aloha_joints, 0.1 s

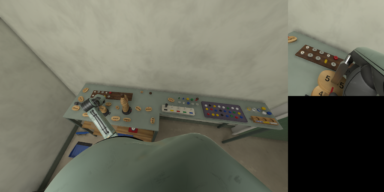R joints -2 15 103 -20 -83 54, 682 -21 160, 21 18 -96, 65 -76 0, 28, tips 22 24 129, 22 89 130, 8 53 76, -13 51 67. Torso joints 695. Base. Head -40 54. Camera 86 -47 886, 46 -38 -80, -64 -77 0
[-0.042, 0.260, 1.804, -0.347, -1.451, 0.935, 0.24, 0.022, 0.024, 0.129, 0.022, 0.089, 0.130, 0.008, 0.053, 0.076, -0.013, 0.051, 0.067, 0.695, 0.000, 0.000, 0.000, -0.691, 0.936]

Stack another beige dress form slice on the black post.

[-0.043, 0.222, 1.714, -0.357, -1.329, 0.984, 0.11, 0.022, 0.029, 0.128, 0.023, 0.084, 0.129, 0.008, 0.053, 0.077, -0.013, 0.051, 0.067, 0.695, 0.000, 0.000, -0.001, -0.691, 0.936]
